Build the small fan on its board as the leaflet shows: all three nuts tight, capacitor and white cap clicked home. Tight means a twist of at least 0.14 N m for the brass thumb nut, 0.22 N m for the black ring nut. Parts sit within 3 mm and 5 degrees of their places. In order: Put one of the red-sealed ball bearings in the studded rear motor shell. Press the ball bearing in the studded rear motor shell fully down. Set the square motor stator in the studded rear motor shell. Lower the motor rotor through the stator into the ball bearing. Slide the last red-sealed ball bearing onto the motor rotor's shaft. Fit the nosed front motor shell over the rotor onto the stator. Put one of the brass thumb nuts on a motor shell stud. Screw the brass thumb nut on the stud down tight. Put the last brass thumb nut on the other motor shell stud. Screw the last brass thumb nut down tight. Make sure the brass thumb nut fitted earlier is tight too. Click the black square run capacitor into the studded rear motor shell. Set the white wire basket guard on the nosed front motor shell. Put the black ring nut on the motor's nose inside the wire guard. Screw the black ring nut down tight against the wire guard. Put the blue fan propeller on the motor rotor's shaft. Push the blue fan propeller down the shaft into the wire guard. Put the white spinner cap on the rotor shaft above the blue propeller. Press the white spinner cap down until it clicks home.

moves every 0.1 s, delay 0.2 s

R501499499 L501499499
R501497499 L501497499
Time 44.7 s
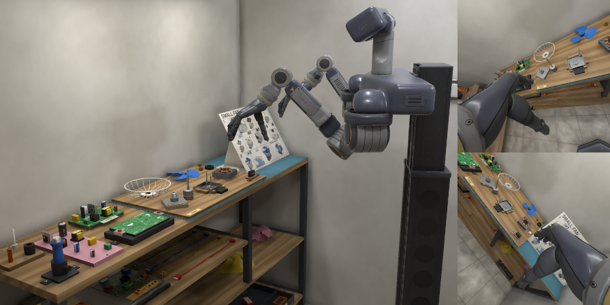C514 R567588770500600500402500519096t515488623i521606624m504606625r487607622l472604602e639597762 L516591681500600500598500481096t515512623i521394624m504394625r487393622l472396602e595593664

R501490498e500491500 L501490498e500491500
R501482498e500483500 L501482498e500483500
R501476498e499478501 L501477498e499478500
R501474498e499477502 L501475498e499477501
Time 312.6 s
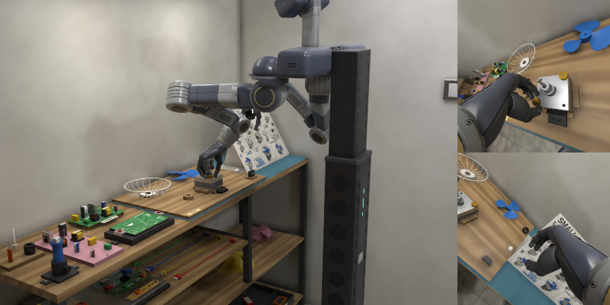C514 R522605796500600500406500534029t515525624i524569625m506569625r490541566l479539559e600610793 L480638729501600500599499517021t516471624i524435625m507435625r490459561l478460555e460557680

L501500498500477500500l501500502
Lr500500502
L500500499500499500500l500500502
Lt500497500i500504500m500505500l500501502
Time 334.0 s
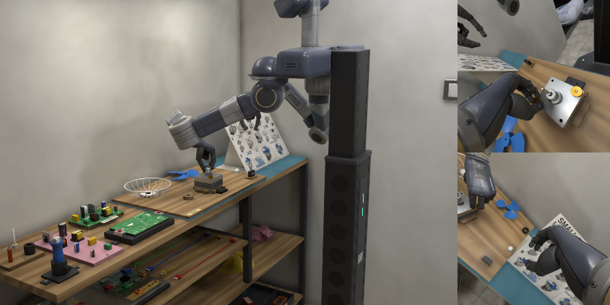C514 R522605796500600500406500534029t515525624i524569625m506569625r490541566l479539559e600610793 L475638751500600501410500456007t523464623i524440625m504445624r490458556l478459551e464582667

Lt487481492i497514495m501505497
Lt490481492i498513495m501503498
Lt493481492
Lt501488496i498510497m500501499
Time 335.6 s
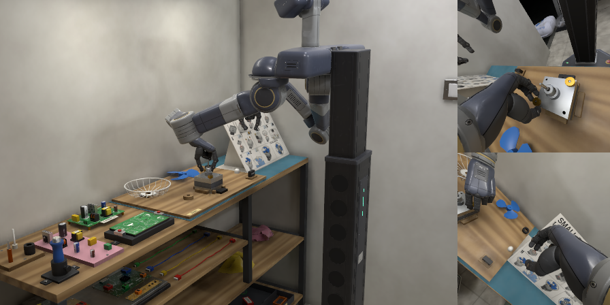C514 R522605796500600500406500534029t515525624i524569625m506569625r490541566l479539559e600610793 L475638751500600500403500476020t513471623i524434626m505439624r490458557l478459552e464580674

L500499498500460500500m500499500r500500502l501501504
L501499498501459500500r500500502l500500503e502509464
L501499499501459500500
L501500499500462500500r500500502l500500501
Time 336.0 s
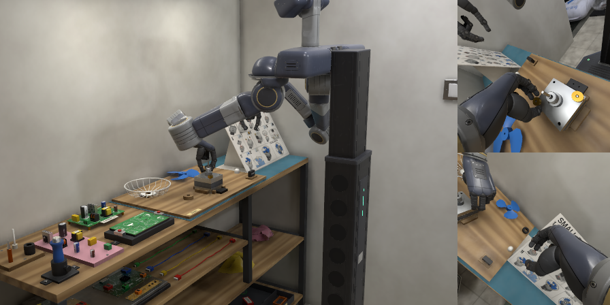C514 R522605796500600500406500534029t515525624i524569625m506569625r490541566l479539559e600610793 L475638751500600500422500437021t515472624i524435626m506436625r490460562l479461557e464584661

L501500500500477499500r500500502
L501500500500492499500
hold
hold
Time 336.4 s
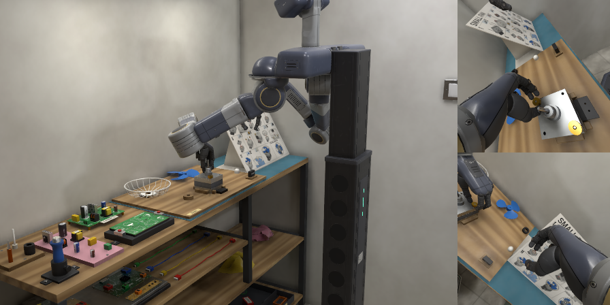C514 R522605796500600500406500534029t515525624i524569625m506569625r490541566l479539559e600610793 L475638751500600500463500407021t515472624i524435626m506435625r490460565l479461559e465586650

Lt500495500i500505500m501504500
Li500506500m501505500
Lt500495500i500506500m500505500
Lt501495499i499502499m500501499
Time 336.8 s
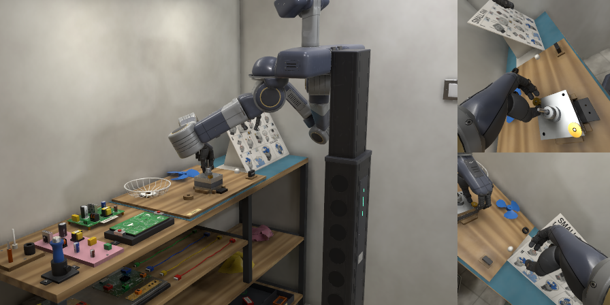C514 R522605796500600500406500534029t515525624i524569625m506569625r490541566l479539559e600610793 L475638751501600500465500406019t515471625i524436626m506436625r490460566l479461559e465586650

Lt502481493i498509496m499507496r500500498l500500499
Lt504468486i497515494m499513493r500500497l501500497
L501499499501502500500t505466484i497516493m499514493
L501499500501511500500t506464481i496518492m499515492r500500497l501499497
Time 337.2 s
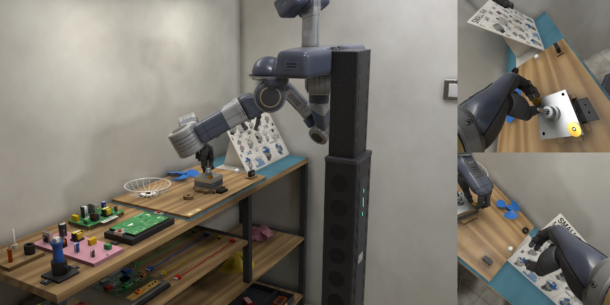C514 R522605796500600500406500534029t515525624i524569625m506569625r490541566l479539559e600610793 L475638751501600500464500407012t514467624i524441625m506441624r490460565l479461559e465586650

L501499501500520500500t506465482i496519492r500500497e496495514
L502498501500525501500t506466483l500500498
L502498501500526501500t505467483m501513493r500500497l500500498
L502498500500526500500t502469485i498519492m501511494l500500498
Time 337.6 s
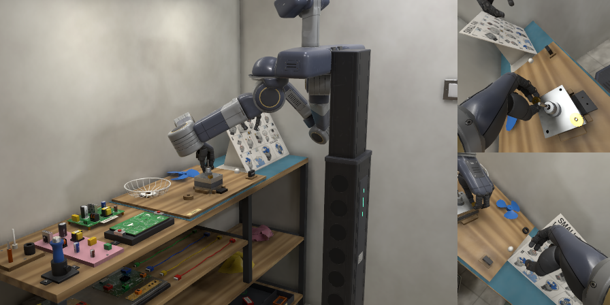C514 R522605796500600500406500534029t515525624i524569625m506569625r490541566l479539559e600610793 L475638750500600500446500416009t515465624i523440625m504442624r491460561l479460555e465586652

L502498500500526500500t500471486i498519492m501509495r500499497l500499498
L503498499500526500500t497474488i498519492m500508496l500499498e498491526
L504498498500526500500t494475489i497518493m501506497
L503498497500527500500t492476490i497518493m501504498r499499499l500499499
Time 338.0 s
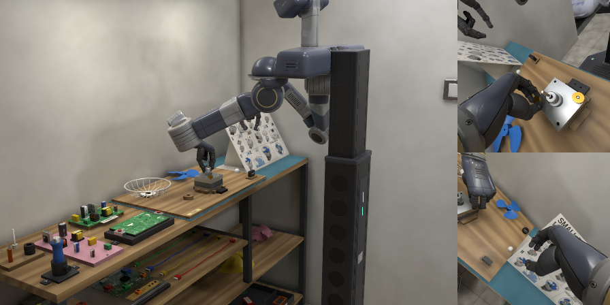C514 R522605796500600500406500534029t515525624i524569625m506569625r490541566l479539559e600610793 L474639751500600500418500443008t521465623i524438626m505444623r491459558l479460552e464584662

L504498498500525499500t491477490m501504498
L504498497499516499500t488478490i496516493m501503498r499499499
L504498496499506500500t492478490i497516494m500501499r500498499
Lt494479491i497517494m501499500
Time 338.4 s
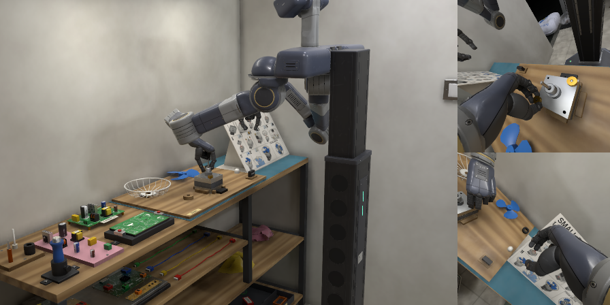C514 R522605796500600500406500534029t515525624i524569625m506569625r490541566l479539559e600610793 L474638751500600501403501476008t518465624i524438626m506446623r490458556l478458551e464580674

Lt506481493i497519493m500502500
Lt512485494i498513495m500506497
Lt510497500i499506498m499504498r500501502l500501501
Lt508511505i500496501m500497500r500501504l500501503
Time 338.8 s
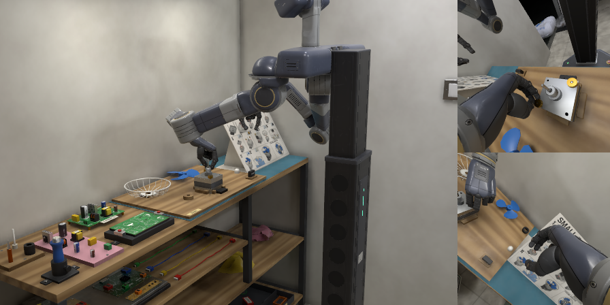C514 R522605796500600500406500534029t515525624i524569625m506569625r490541566l479539559e600610793 L476638751500600501403501477000t507449617i523446624m506444624r490457556l478458551e464580674

L497501496t507521507i501490501m500492501r500503507l501503506
Lt507524507i500490501r500502507l501502507
Lt509528508m500496500r500501505
Lt511528507
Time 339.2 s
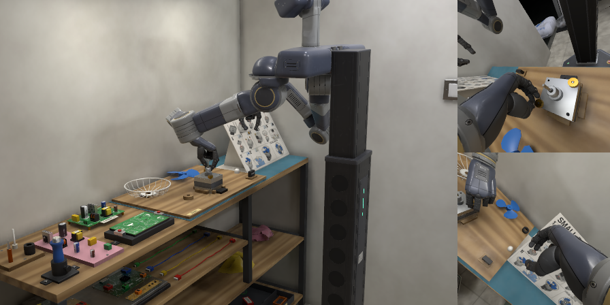C514 R522605796500600500406500534029t515525624i524569625m506569625r490541566l479539559e600610793 L476637752501600501403501478002t508454618i524437625m506437625r490460563l479461557e464580675

Lt513529507r500500502
Lt515531506i500501500
L493503492499497501500t516533506
L492503492499493501500t517535505
